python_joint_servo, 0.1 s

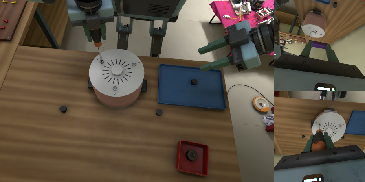R joints 121 42 -78 129 -73 100 -108, 348 -152 281, 1 0 -100, -30 95 0, 33. L joints 112 63 -73 117 123 -68 -37, 424 166 324, 1 -71 -71, 100 1 1, 46. Torso joints 444. Base. Camera 718 -32 730, -40 4 -92, -7 100 7
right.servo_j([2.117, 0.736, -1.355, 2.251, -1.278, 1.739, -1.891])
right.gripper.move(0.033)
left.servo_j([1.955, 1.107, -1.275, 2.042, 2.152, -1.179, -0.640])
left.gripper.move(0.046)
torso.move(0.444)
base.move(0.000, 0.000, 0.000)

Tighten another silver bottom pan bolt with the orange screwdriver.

right.servo_j([2.149, 0.745, -1.409, 2.250, -1.273, 1.703, -1.427])
right.gripper.move(0.000)
left.servo_j([1.953, 1.105, -1.276, 2.039, 2.151, -1.179, -0.642])
